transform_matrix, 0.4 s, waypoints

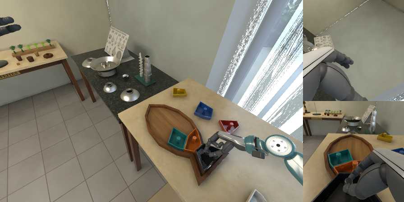R 428 -167 79, -31 54 -79, 87 49 0, 5, tips 15 32 125, 16 59 126, 6 45 62. L 365 400 529, 54 -83 17, -84 -53 9, 96, tips 15 12 123, 21 -106 124, 4 -106 125. Base. Camera 124 17 610, 71 15 -69, 20 -98 0
right matrix: -0.384 0.871 -0.307 0.428 0.685 0.492 0.537 -0.167 0.618 -0.004 -0.786 0.079; gripper: 0.005; thumb: 0.015 0.032 0.125; index: 0.016 0.059 0.126; middle: 0.006 0.045 0.062
left matrix: -0.016 -0.843 0.537 0.365 0.197 -0.529 -0.825 0.400 0.980 0.093 0.175 0.529; gripper: 0.096; thumb: 0.015 0.012 0.123; index: 0.021 -0.106 0.124; middle: 0.004 -0.106 0.125
base: 0.000 0.000 0.000

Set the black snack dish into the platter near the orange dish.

right matrix: -0.384 0.871 -0.308 0.427 0.686 0.492 0.536 -0.167 0.618 -0.005 -0.786 0.069; gripper: 0.000; thumb: 0.017 0.047 0.120; index: 0.018 0.044 0.120
